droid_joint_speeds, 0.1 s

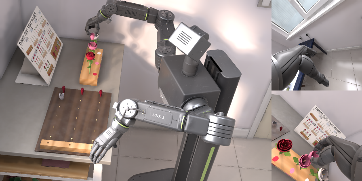R joints 80 115 -75 94 97 -59 -3, 329 -646 251, 0 1 -100, 95 -31 0, 18, tips 13 23 104, 20 54 106, 5 54 105, -8 35 49, -18 34 44. L joints -18 131 32 118 93 -65 74, 483 271 353, 0 0 -100, -94 -34 0, 81, tips 13 10 103, 18 -89 104, 3 -90 105, -11 -90 102, -24 -88 86. Torso joints 689. Base. Camera 726 1116 1402, -28 -71 -65, -95 29 10

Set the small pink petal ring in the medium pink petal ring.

[0.00, 0.04, -0.01, 0.05, -0.02, 0.05, 0.04, 0.95, 0.000, 0.000, 0.000, 0.000, 0.000, 0.000, 0.000, 0.000, 0.000, 0.000, 0.000, 0.000, 0.000, 0.000, 0.000, 0.00, 0.00, 0.00, 0.00, 0.00, 0.00, 0.00, 0.00, 0.000, 0.000, 0.000, 0.000, 0.000, 0.000, 0.000, 0.000, 0.000, 0.000, 0.000, 0.000, 0.000, 0.000, 0.000, 0.000, 0.000, 0.000, 0.00]
